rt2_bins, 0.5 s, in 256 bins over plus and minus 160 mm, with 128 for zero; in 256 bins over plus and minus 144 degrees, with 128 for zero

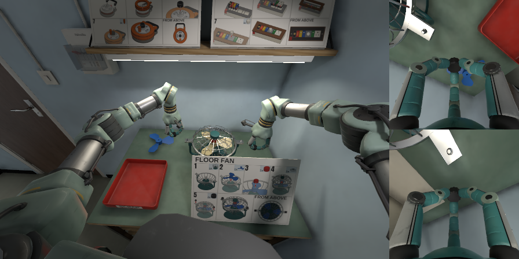R 632 -191 1023, 0 0 -100, 60 -80 0, 19, tips 0 -17 145, 15 9 145, -16 8 145. L 607 251 1049, 0 0 -100, -96 28 0, 20, tips 0 18 145, 15 -9 144, -16 -8 145. Base. Head 13 41. Camera 110 18 1541, 74 17 -66, 22 -98 0

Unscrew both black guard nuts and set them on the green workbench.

0 122 121 55 128 128 91 248 128 128 128 128 128 128 128 128 128 129 140 36 128 128 128 248 128 125 126 125 130 125 131 130 125 128 128 128 128 128
